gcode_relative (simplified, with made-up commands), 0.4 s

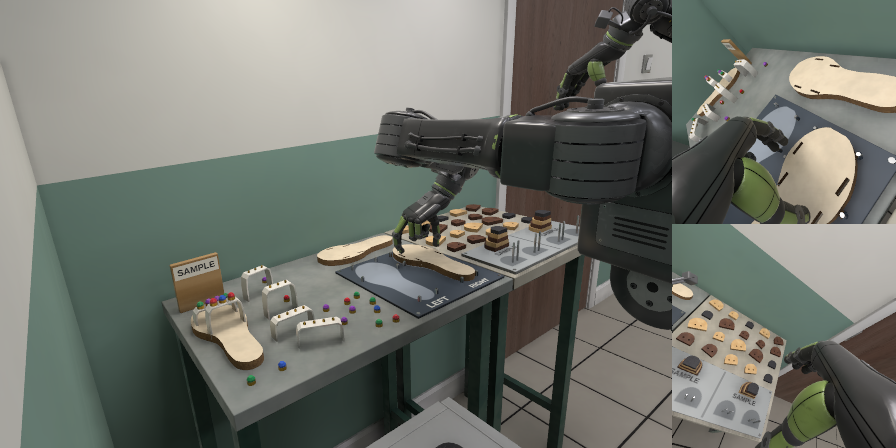R 395 -272 350, 0 0 -100, 100 0 0, 96, tips 15 -12 123, 21 106 124, 4 106 125, -13 107 122, -28 104 102. L 528 100 47, 3 -1 -100, -25 -97 0, 77, tips 15 -1 124, 24 -93 126, 6 -93 125, -10 -40 66, -22 -39 60. Camera -267 688 424, 86 -40 -30, -44 -90 -7

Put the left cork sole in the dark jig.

T2 G91 G1 X59.7 Y25.5 Z0.3 A0.7 B0.5 C-25.2 S77.4
